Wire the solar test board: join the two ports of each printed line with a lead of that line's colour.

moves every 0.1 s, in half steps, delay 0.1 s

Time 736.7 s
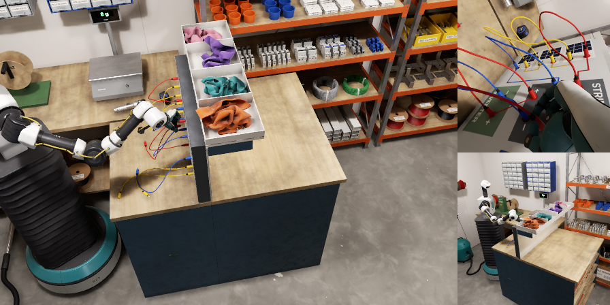C547 R428859625552585509482500598001t517535605i519557607m506546562r490544555l477542550e340849580

R513494502500502500500
R517494505
R515496505
hold
hold
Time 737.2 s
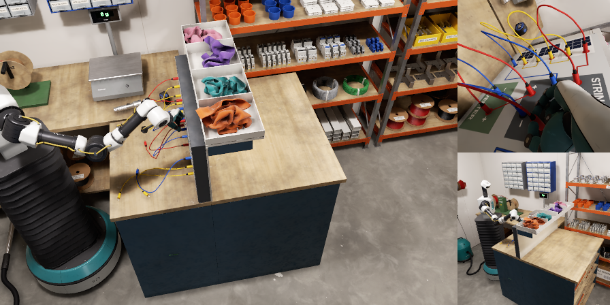C547 R432859626552585509483500599001t517535605i519557607m506546562r490544555l477542550e342846584

R497494499t502513494i503486491r500499500l501499501
Rt502516492i503484489
Rt503518490i504482487
Rt504520488i505480485
Rt504522487i505478483
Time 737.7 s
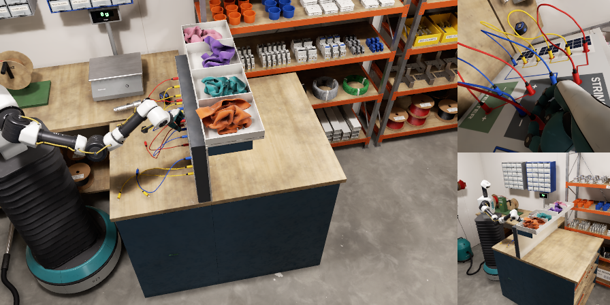C547 R432859626552585509483500599001t517536605i519557607m506546562r490543556l478541551e342846584

Rt504524485i505477481
hold
hold
hold
hold
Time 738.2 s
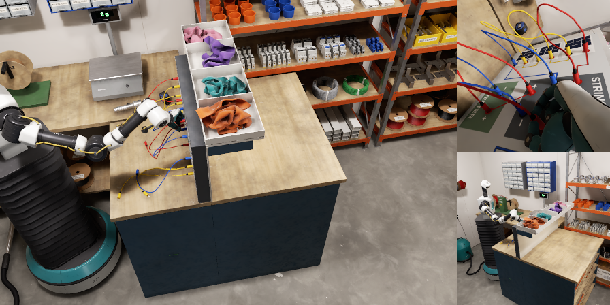C547 R432859626552585509483500599000t517536605i519557608m506546562r490543556l478541551e342846584

hold
hold
hold
hold
hold
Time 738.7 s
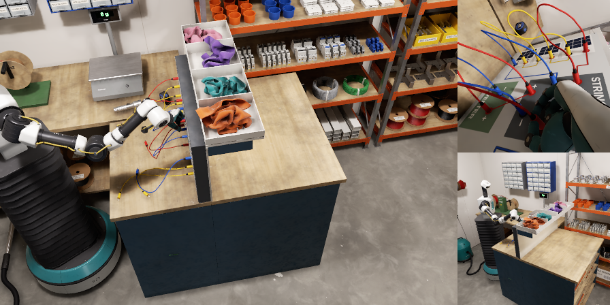C547 R432859626552585509483500599000t517536605i519557608m506546562r490543556l478541551e342846584

hold
hold
hold
R497494503500504500500
R497492503500506500500
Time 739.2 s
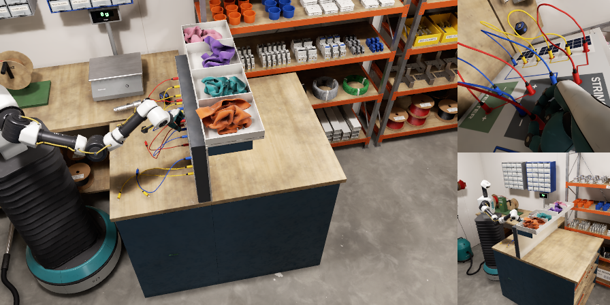C547 R432859626552585509484500599000t517536605i519557608m506546562r490543556l478541551e342846584

R497490503500508500500
R499490503500508500500
R501490504
R505492502499502498500
R508492504
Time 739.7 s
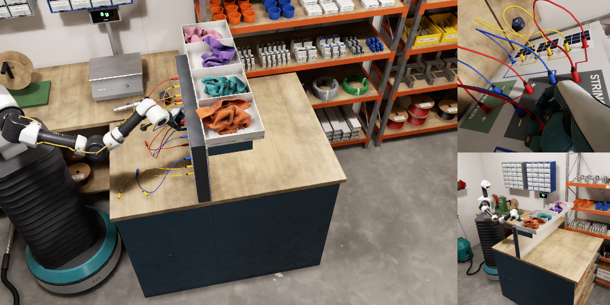C547 R432859626551586506489500599000t517536605i519557608m506546562r490543556l478541551e342847585

R510492503
hold
hold
hold
hold
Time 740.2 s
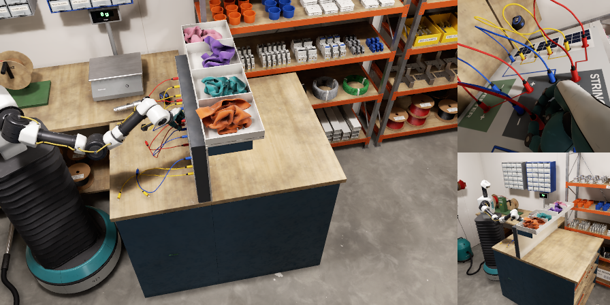C547 R433859627553585506489501599000t517536605i519557608m506546562r490543556l478541550e342846586

hold
hold
hold
hold
hold
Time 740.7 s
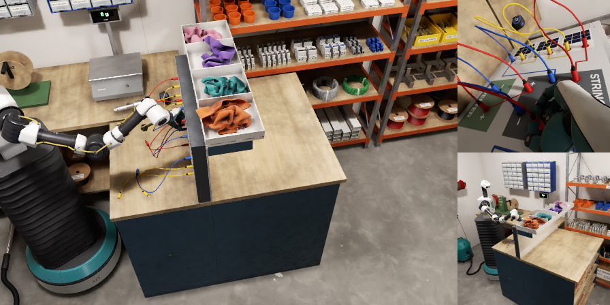C547 R433859627553585506489501599000t517536605i519557608m506546562r490543556l478541550e342846586

hold
hold
hold
hold
Rt505523486i505477481
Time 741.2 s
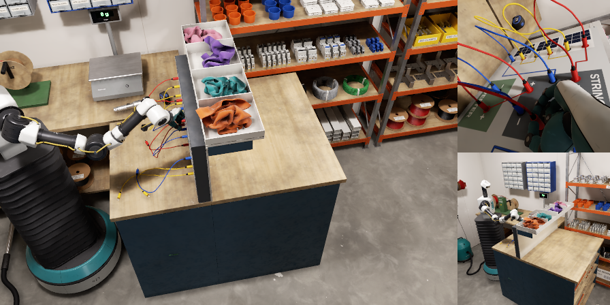C547 R433859627553585506489501599000t517536605i519557608m506546562r490543556l478541550e342846586

hold
hold
hold
hold
R504490501501500502500
R507490502
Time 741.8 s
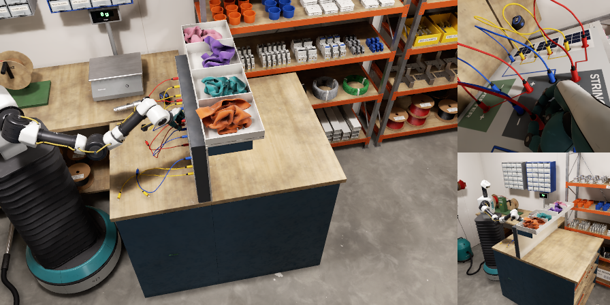C547 R433859627553585506489500599000t517536605i519557608m506546562r490543556l478541550e342846586

hold
R509490501
R511490502
Rt504523484i505477482
hold
